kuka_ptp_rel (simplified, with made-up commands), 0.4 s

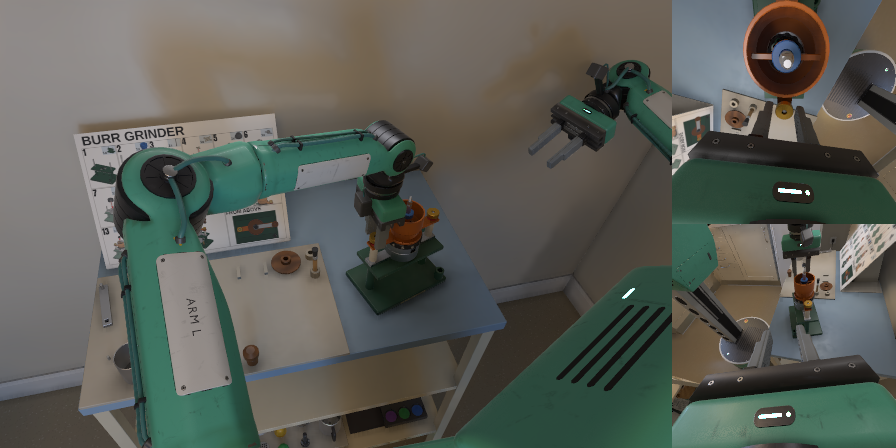R joints 92 47 -84 52 -31 107 -92, 665 -347 303, -31 82 -47, 93 36 1, 36. L joints 109 12 -111 83 111 -76 166, 619 -11 181, 0 0 -100, -98 -19 0, 32. Torso joints 589. Base. Camera 26 197 841, 69 -15 -71, -18 -98 3

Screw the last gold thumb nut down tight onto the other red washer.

R: PTP_REL {A1 0.00, A2 0.05, A3 0.01, A4 0.06, A5 0.01, A6 -0.01, A7 0.00}
L: PTP_REL {A1 0.04, A2 0.16, A3 0.14, A4 0.32, A5 -0.27, A6 0.27, A7 0.00}
L: GRIP(0.3)
